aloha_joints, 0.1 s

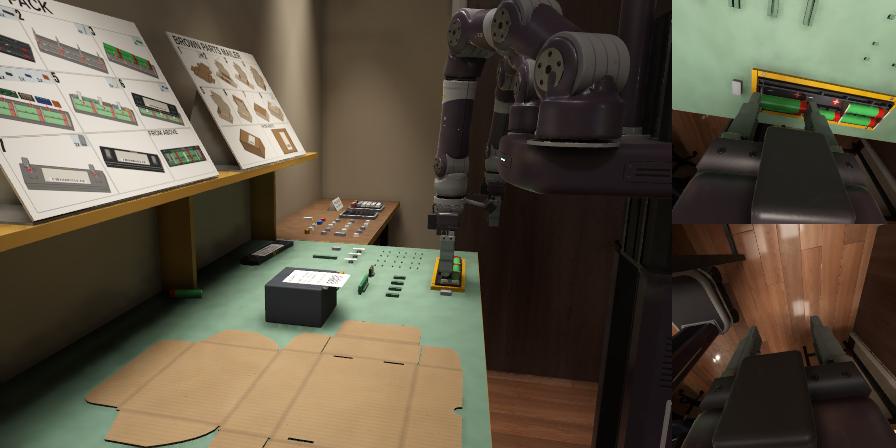R joints 83 54 40 56 0 30 -84, 114 -643 54, 0 -1 -100, 2 -100 1, 72. L joints -59 59 15 100 0 6 59, 243 -123 51, 0 1 -100, 0 -100 -1, 64. Torso joints 805. Base. Camera 226 1053 384, 23 -95 -21, -97 -23 1
[-1.038, 1.033, 0.255, 1.749, -0.005, 0.111, 1.038, 0.68, 1.453, 0.950, 0.690, 0.970, 0.004, 0.519, -1.471, 0.76, 0.805, 0.000, 0.000, 0.000]

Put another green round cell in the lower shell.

[-1.039, 1.044, 0.257, 1.740, -0.015, 0.104, 1.055, 0.57, 1.453, 0.950, 0.690, 0.970, 0.004, 0.519, -1.471, 0.76, 0.805, 0.000, 0.000, 0.000]
